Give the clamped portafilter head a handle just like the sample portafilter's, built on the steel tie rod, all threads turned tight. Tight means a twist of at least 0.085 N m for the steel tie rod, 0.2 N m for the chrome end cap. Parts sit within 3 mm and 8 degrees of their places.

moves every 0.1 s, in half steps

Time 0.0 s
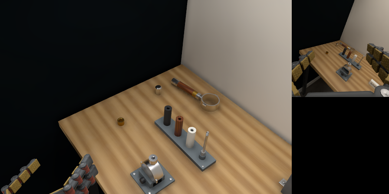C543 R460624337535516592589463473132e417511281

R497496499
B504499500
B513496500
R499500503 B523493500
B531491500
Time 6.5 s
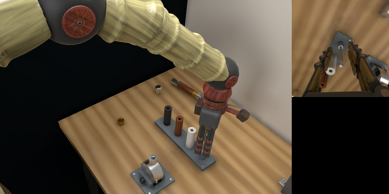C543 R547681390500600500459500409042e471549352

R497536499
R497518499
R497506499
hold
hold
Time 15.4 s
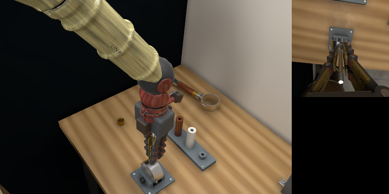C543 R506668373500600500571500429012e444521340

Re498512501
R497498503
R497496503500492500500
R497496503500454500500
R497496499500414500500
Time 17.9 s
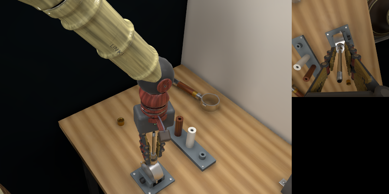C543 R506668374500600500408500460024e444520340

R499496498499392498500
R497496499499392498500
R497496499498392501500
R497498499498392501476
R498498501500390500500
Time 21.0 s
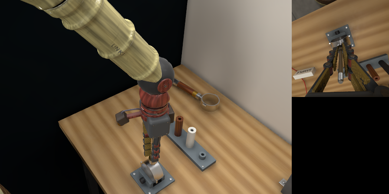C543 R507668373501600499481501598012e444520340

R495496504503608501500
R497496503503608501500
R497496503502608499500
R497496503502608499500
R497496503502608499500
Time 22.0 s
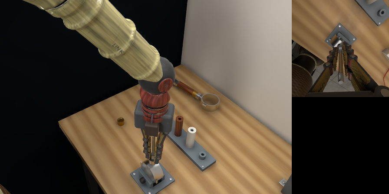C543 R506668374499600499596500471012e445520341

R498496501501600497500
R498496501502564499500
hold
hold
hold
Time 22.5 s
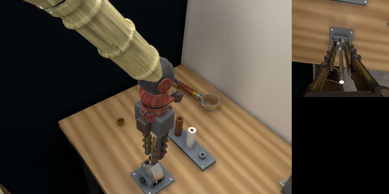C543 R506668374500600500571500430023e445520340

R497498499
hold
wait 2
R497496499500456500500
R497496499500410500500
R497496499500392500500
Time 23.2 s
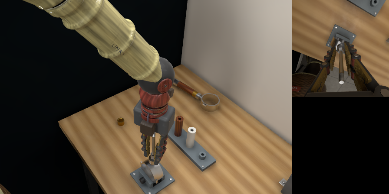C543 R506668374500600500594500466023e445520340

R497496499500392500500
R497496499500392500500
R499498498500390500500
R499498498500390500500
R498496501500392500500
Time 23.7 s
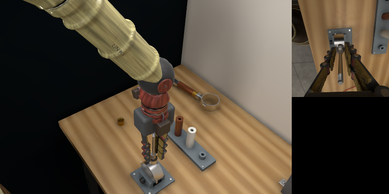C543 R506668374500600500577500563023e445520340

R498496501500392500500
R497496499500392500500
R497496499500392500500
R499496498500392500500
R499498498500392500500
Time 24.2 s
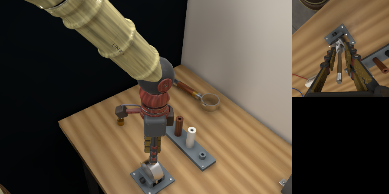C543 R506668374500600500487500599023e445520341

R497498499499392498500
R497496499499392498500
R497496499500390500500
R497496499500390500500
R497498499500392500500
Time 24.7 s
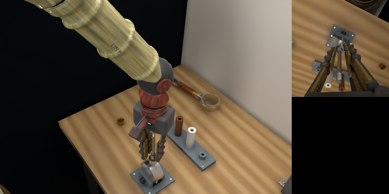C543 R506668374500600500413500549023e445520340

R500496500500392500500
R500496500500392500500
R497496499499392498500
R497498497499392498500
R497496499500392500500
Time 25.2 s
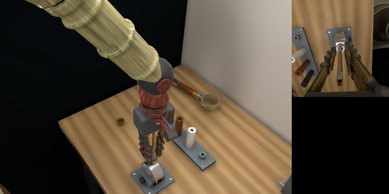C543 R506668374500600500418500442023e445519340

R497496499498392501500
R497498499500392500500
R497498499500392500476
R497496499499392498500
R498496501499398498500
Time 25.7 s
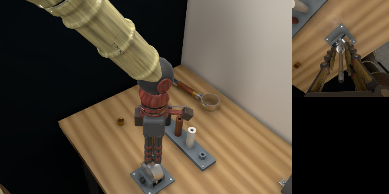C543 R506668374500600500506500400022e445519341

R497496499500436500500
hold
hold
R497496499500500500500
hold
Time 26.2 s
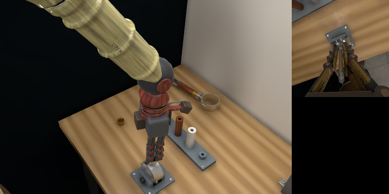C543 R506668374500600500525500403012e445519341

hold
R498496501500546500500
R498496501500592500500
R497496499502606499500
R497496499502608499500
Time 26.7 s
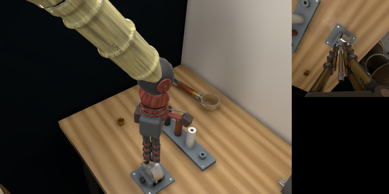C543 R506668374500600500462500407012e445519341

R497496499500608500500
R497496499500608500500
R496496500500608500500
R496496500500610500500
R496496500502610499500
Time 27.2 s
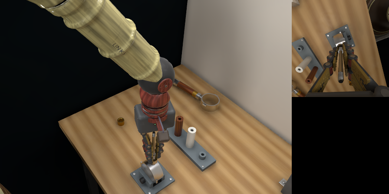C543 R507668374500600500401500485012e445519341

R496496500502608499500
R496496500500608500500
R494496501500608500500
R494496501502608499500
R494496501502608499500
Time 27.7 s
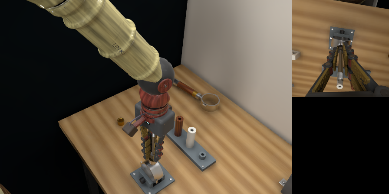C543 R507668373501600500436501576012e445519341

R495496503503608501500
R495496503503608501500
R495496503502610499500
R495496503502610499500
R495496503503608501500
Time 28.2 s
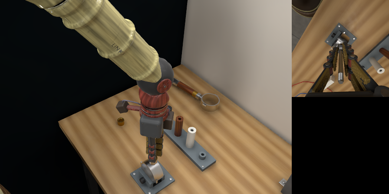C543 R506668373501600499532500595012e445519341

R497496503503608501500
R497496503502608499500
R497496503502608499500
R497496503502608499500
R497496503502608499500
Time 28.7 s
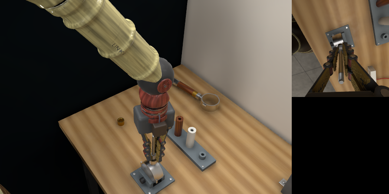C543 R506668373500600499598500522012e445519341

R499496503502608499500
R499496503502608499511
R498496501502608499500
R498496501502602499500
R498498501502564499500
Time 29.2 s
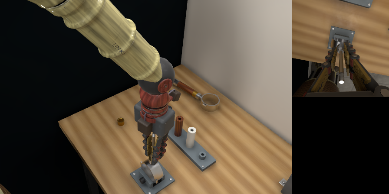C543 R506668374500600500574500433022e446519341

R497498499
hold
R497496499500500500500
hold
hold
R499496498499454498500
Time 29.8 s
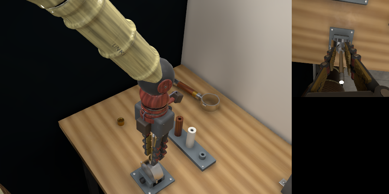C543 R506668374500600500571500430023e446519341

R499496498499408498500
R497496499500392500500
R497496499500392500500
R497498499500392500500
R497498499500392500500
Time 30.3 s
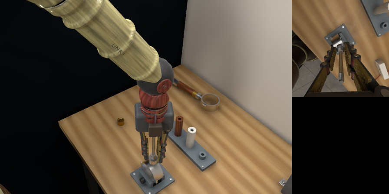C543 R506668374500600500599500517023e445519341

R497496499500392500500
R497496499500392500500
R497496499498392501500
R499496498498392501500
R500496500500392500500
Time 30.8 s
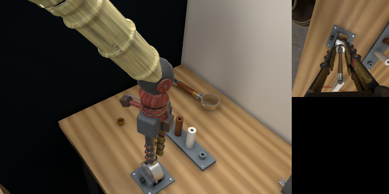C543 R506668374500600500537500593023e446519341

R497498499500392500500
R497498499500392500500
R497496499500390500500
R497496499500390500500
R497498499500392500500
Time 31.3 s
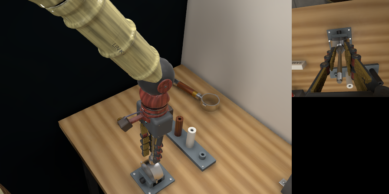C543 R506668374500600500439500579023e446519341

R497498499500392500500
R498496501499392498500
R498496501499392498500
R497496499500392500500
R499498498500392500500
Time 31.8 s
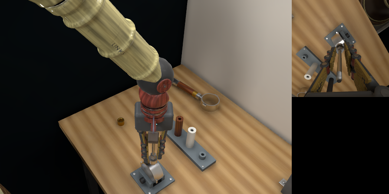C543 R506668374500600500401500490023e446519341

R499498498500392500500
R497496499500392500500
R497496499500390500500
R497496499499390498500
R497496499499392498476
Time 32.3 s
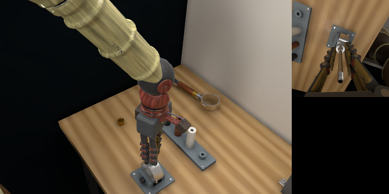C543 R506668374500600500458500409023e446519341

R497496499500392500500
R497498499500400500500
R497498499500438500500
R497496499500478500500
hold
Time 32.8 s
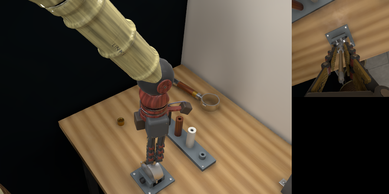C543 R506668374500600500525500403016e446519341

hold
hold
hold
R498496501500544500500
R498496501500590500500
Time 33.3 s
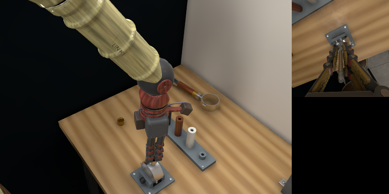C543 R506668374500600500512500401012e446519341

R497496499500608500500
R497496499500608500500
R497496499500608500500
R497496499500608500500
R497496499500610500500
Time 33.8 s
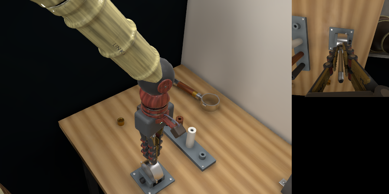C543 R507668374500600500422500438012e446519341

R497496499500610500500
R495496498500608500500
R495496498500608500500
R495496498500608500500
R496496500502608499500
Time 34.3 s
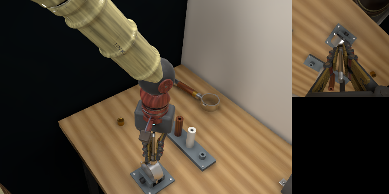C543 R507668374500600500406500535012e446519341

R496496500502608499500
R494496501500610500500
R494498501500610500500
R494498501500608500500
R494496501503608501500
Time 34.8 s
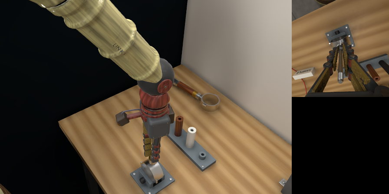C543 R507668373500600499482501598012e446519341

R495496503503608501500
R496496502500608500500
R496496502500608500500
R496496502502608499500
R496496502502608499500
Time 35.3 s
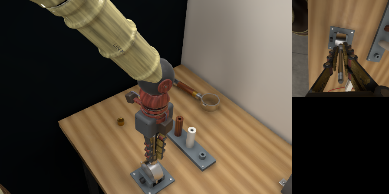C543 R506668373500600499574500567012e446519341

R496498502502608499500
R496498502502610499500
R496498502502610499500
R498496501502608499511
R498496501502608499500
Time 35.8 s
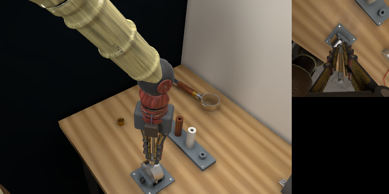C543 R506668373500600500596500471012e446519341

R498496501502600499500
R498496501500562500500
R498496501500522500500
hold
hold
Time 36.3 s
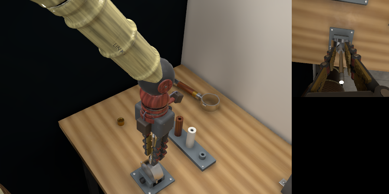C543 R506668374500600500571500430024e446519341

hold
hold
R497498499499456498500
R497498499499410498500
R497496499500392500500
R499496498500392500500
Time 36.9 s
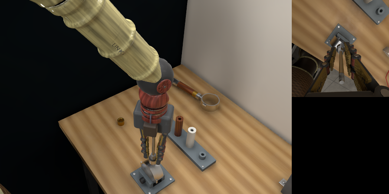C543 R506668374500600500599500486024e446519341

R499498498500392500500
R497498499498392501500
R497496499498392501500
R497496499500390500500
R497496499500390500500
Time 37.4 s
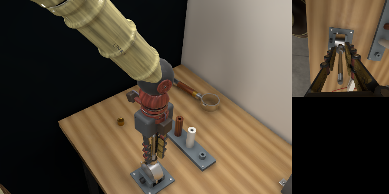C543 R506668374500600500563500578024e446519341

R497496499500392500500
R497496499500392500500
R499498498500392500500
R499496498500392500500
R497496499500392500500
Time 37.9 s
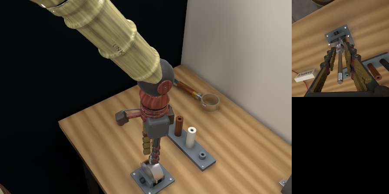C543 R506668374500600500476500597024e446519341

R497496499499392498500
R497498499499392498500
R498496501498392501500
R497496499498390501500
R498496501500390500500
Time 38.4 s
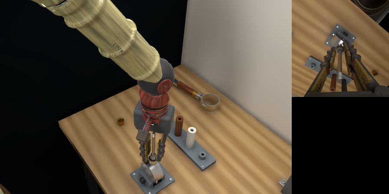C543 R506668374500600500402500520024e446519341

R497498499500392500500
R499496498500392500500
R499496498500392500500
R498496501500392500500
R497498499499392498500
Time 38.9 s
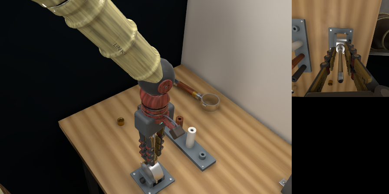C543 R506668374500600500432500427024e446519341

R497498499499392498500
R497496499500392500476
R497496499500392500500
R497496499500398500500
R497496499500436500500
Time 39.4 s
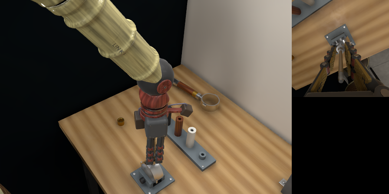C543 R506668374500600500521500402023e446519341

R497496499500478500500
hold
hold
hold
hold
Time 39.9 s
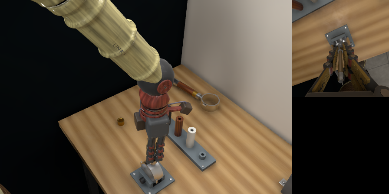C543 R506668373500600500525500403013e446519341

R498498501500546500500
R498498501500592500500
R498498501500606500500
R497498499502608499500
R497498499502608499500
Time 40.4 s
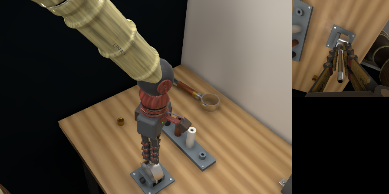C543 R506668374500600500444500417013e446519341

R497498499500608500500
R497498499500608500500
R497498499502610499500
R497498499502610499500
R497498499502608499500
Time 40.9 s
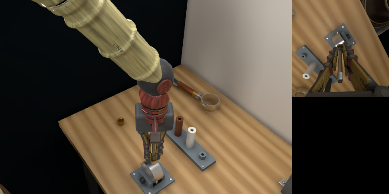C543 R506668374500600500400500505012e446519341

R497498499500608500500
R497498499500608500500
R497498499502608499500
R497498499502608499500
R497498499502610499500
